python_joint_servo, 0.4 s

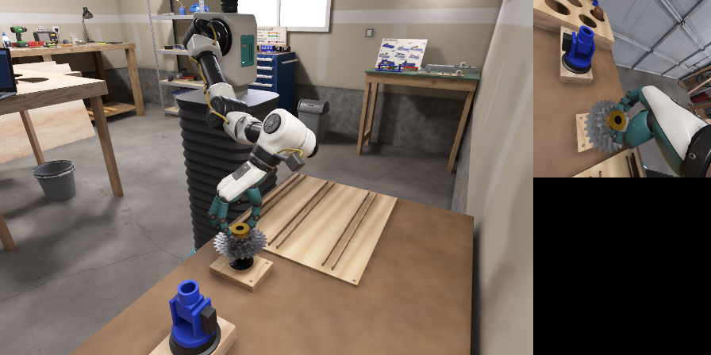R joints 46 29 48 -16 -106 102, 456 -594 907, 0 0 -100, -61 -79 0, 43, tips 15 19 124, 25 73 125, 7 80 126, -10 43 56, -22 41 51. Torso joints 359. Base. Camera 801 -1041 1300, -47 76 -44, 85 52 0
arm.servo_j([0.805, 0.511, 0.842, -0.276, -1.851, 1.772])
arm.gripper.move(0.043)
arm.move_thumb(0.015, 0.019, 0.124)
arm.move_index(0.025, 0.073, 0.125)
arm.move_middle(0.007, 0.080, 0.126)
arm.move_ring(-0.010, 0.043, 0.056)
arm.move_little(-0.022, 0.041, 0.051)
torso.move(0.359)
base.move(0.000, 0.000, 0.000)

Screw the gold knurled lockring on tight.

arm.servo_j([0.439, 0.656, 1.359, -0.019, -1.638, 1.273])
arm.gripper.move(0.045)
arm.move_thumb(0.015, 0.017, 0.124)
arm.move_index(0.025, 0.076, 0.125)
arm.move_middle(0.007, 0.078, 0.126)
arm.move_ring(-0.010, 0.041, 0.059)
arm.move_little(-0.021, 0.041, 0.052)
